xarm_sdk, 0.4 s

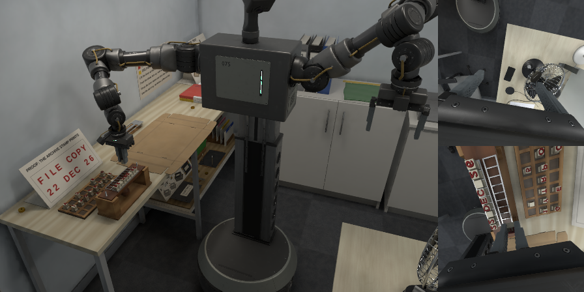R 355 -444 157, 0 -1 -100, 4 -100 1, 15. L 354 525 501, 0 0 -100, 0 100 0, 110. Base. Camera 1315 448 976, -77 -36 -52, -41 91 -2
right.set_servo_cartesian([355.3, -443.5, 156.9, 179.7, 0.0, 2.5])
right.set_gripper_position(115)
left.set_servo_cartesian([353.5, 525.4, 501.1, -180.0, 0.0, 180.0])
left.set_gripper_position(850)
base.move(0.0, 0.0, 0.0)

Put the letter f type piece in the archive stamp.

right.set_servo_cartesian([352.1, -432.7, 133.5, 180.0, 0.0, 2.5])
right.set_gripper_position(61)
left.set_servo_cartesian([353.9, 524.8, 501.3, -180.0, 0.0, 180.0])
base.move(0.1, 0.0, 0.0)
